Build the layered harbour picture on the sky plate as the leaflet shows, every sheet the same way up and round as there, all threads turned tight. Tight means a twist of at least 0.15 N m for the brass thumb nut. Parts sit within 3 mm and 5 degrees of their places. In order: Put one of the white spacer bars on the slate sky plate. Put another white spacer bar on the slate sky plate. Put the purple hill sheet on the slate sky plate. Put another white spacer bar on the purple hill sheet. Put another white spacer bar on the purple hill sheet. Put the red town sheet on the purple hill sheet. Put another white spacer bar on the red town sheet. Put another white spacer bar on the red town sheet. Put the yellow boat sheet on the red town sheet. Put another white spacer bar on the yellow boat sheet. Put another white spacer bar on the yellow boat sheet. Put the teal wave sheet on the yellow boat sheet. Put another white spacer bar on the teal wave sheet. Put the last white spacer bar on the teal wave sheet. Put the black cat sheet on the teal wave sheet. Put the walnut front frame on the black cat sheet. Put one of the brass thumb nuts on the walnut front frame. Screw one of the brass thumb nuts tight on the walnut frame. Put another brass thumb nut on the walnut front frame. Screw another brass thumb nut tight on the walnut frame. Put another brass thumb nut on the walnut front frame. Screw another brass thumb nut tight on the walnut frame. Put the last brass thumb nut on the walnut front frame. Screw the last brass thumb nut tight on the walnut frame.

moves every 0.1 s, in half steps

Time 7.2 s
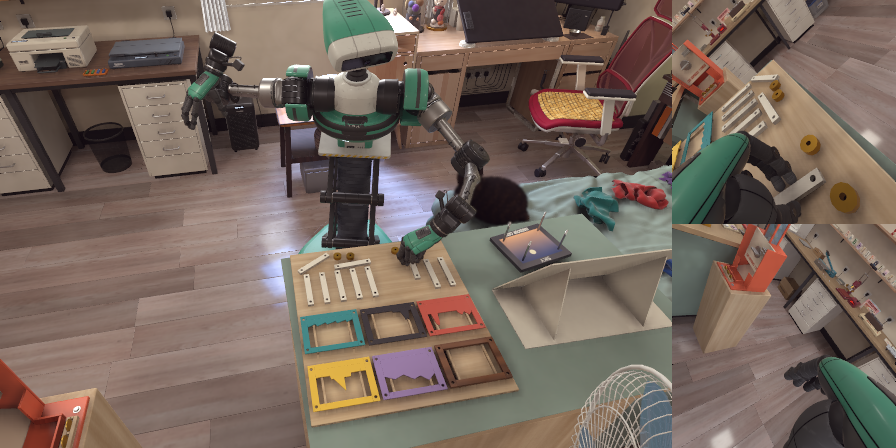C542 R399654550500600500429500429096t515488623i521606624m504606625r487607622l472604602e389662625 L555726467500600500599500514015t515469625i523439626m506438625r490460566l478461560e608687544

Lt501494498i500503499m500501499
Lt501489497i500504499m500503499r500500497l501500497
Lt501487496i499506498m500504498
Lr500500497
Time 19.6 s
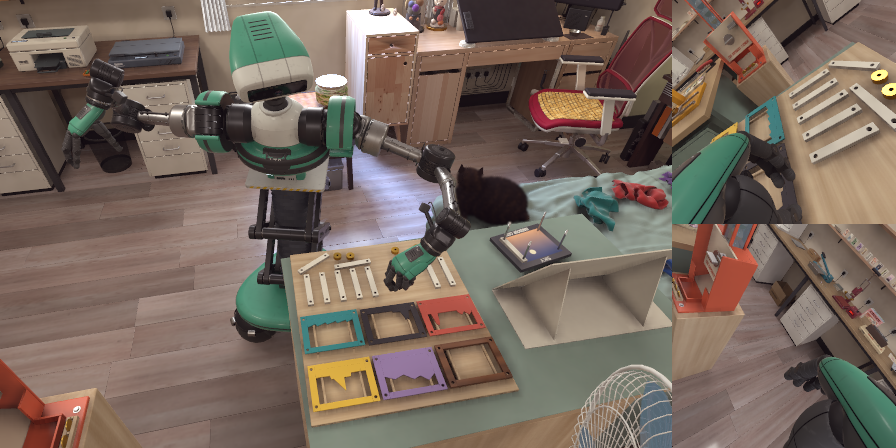C542 R335654497500600500429500430096t515488623i521606624m504606625r487607622l472604602e325662572 L542712432500600500595500533024t515473624i524434625m507434625r490460566l479461560e573674518

L498488500
L492480503
L468480506500502500500
L443488512500504500500
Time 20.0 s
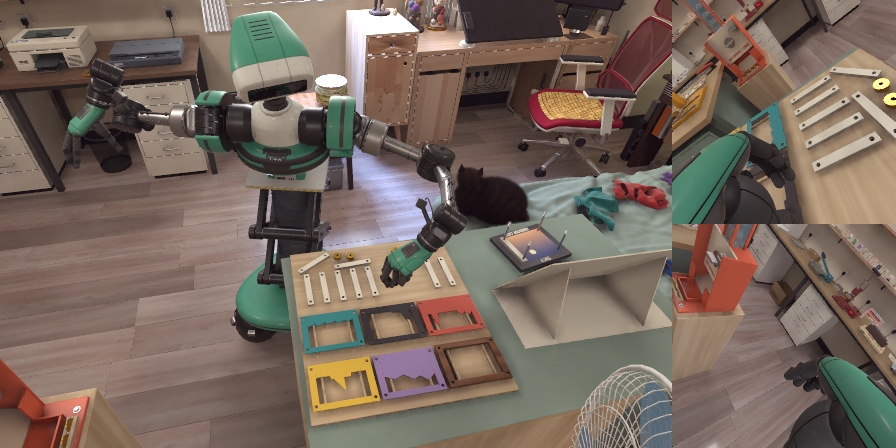C542 R335654497500600500429500430096t515488623i521606624m504606625r487607622l472604602e325662572 L537708433499600500595500532024t515473624i524434625m507434625r490460566l479461560e573674518

L413500516500506500500
L395512518500508500500
L385518520500510500500
L385518520500508500500
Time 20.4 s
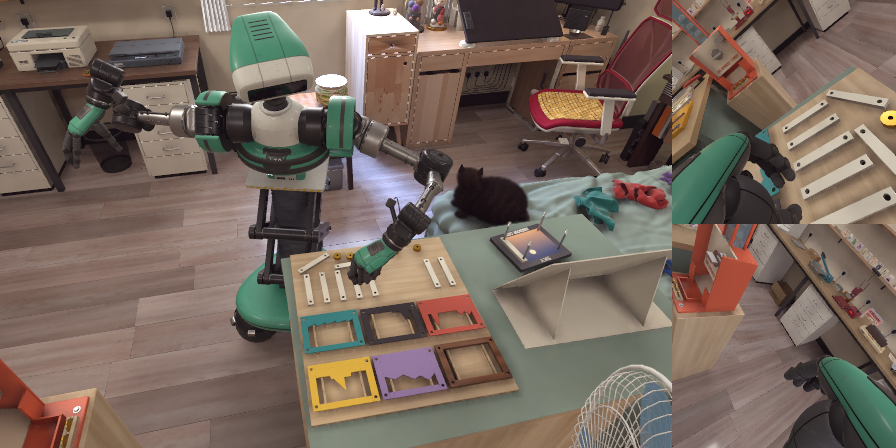C542 R335654497500600500429500430096t515488623i521606624m504606625r487607622l472604602e325662572 L519710436500600500596500527024t515473624i524434625m507434625r490460566l479461560e571677516

L385518522500508500500
L385518520500508500500e474524468
L387518520500508500500
L391518520500508502500
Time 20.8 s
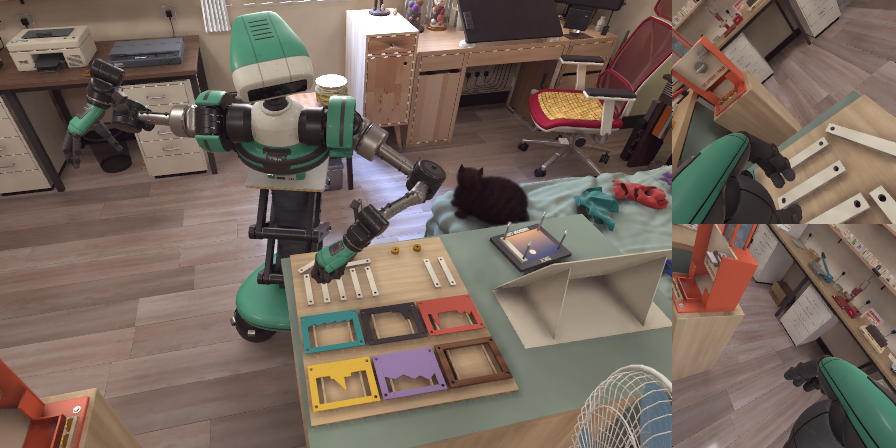C542 R335654497500600500429500430096t515488623i521606624m504606625r487607622l472604602e325662572 L495714440501600500598499521024t515473624i524434625m507434625r490460566l479461560e565682509

L407520519500508502500
L431520513498506500500
L460522507
L484524503
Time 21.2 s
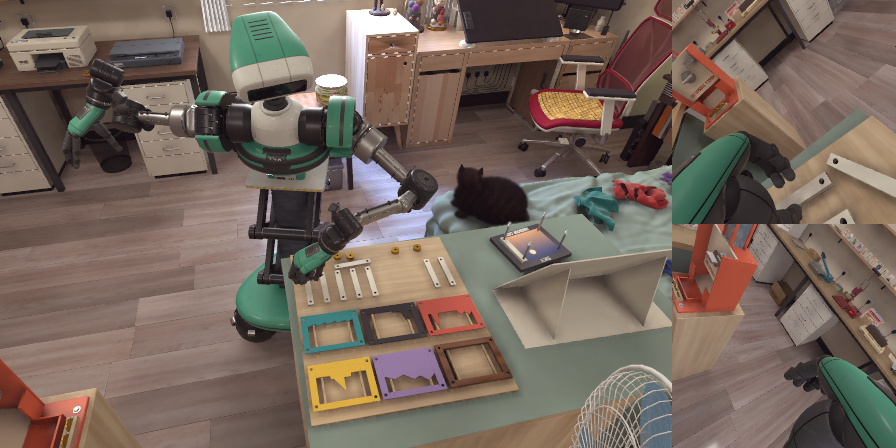C542 R334654497500600500429500430096t515488623i521606624m504606625r487607622l472604602e325662572 L480719443501600500598499517024t515473624i524434625m507434625r490460566l479461560e559687503

L496516500
hold
hold
hold
L500504502
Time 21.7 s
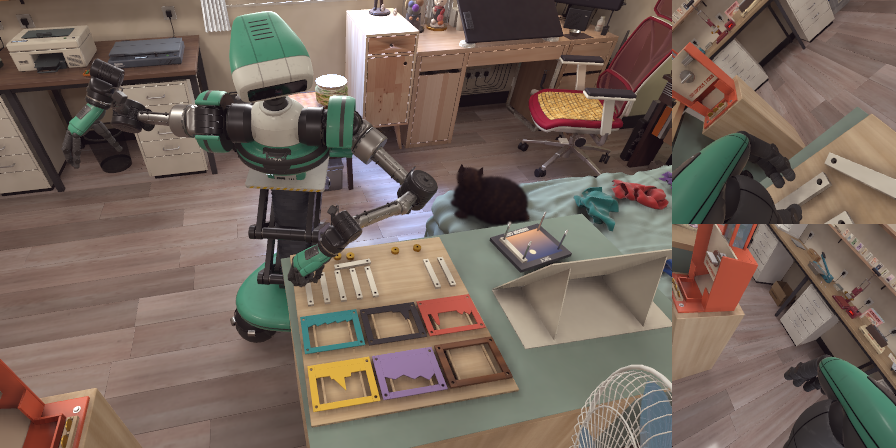C542 R335654497500600500429500430096t515488623i521606624m504606625r487607622l472604602e325662572 L479721443500600500598500517024t515473624i524434625m507434625r490460566l479461560e559688504

L500510502
L500516500
L500518500
L500516500
